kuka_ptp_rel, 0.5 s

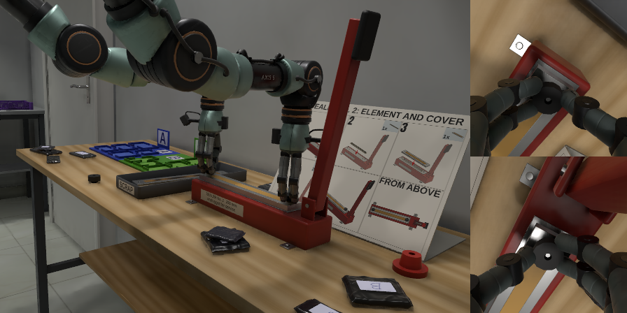R joints 41 -10 49 -7 -90 155, 617 -143 88, 0 0 -100, -85 -53 0, 16, tips 0 -19 144, 12 14 146, -12 13 146. L joints 42 -11 47 -8 -90 -141, 618 134 88, -1 0 -100, 85 53 -1, 16, tips 0 18 145, 12 -14 146, -12 -16 146. Torso joints 821. Base. Camera -8 -686 324, 64 74 -19, 76 -65 4

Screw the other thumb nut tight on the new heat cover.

R: PTP_REL {A1 0.32, A2 -0.05, A3 -0.78, A4 -0.19, A5 0.38, A6 4.41}
R: GRIP(19.0)
R: SET_thumb({thumb_x 0.0, thumb_y -25.6, thumb_z 11.1})
R: SET_index({index_x 0.0, index_y 21.1, index_z 8.8})
R: SET_middle({middle_x 0.0, middle_y 20.4, middle_z 8.3})
L: PTP_REL {A1 -0.08, A2 0.00, A3 0.04, A4 -0.06, A5 0.04, A6 -4.25}
L: GRIP(18.5)
L: SET_thumb({thumb_x 0.0, thumb_y 26.7, thumb_z 12.0})
L: SET_index({index_x 0.0, index_y -19.3, index_z 8.1})
L: SET_middle({middle_x 0.0, middle_y -22.8, middle_z 9.1})
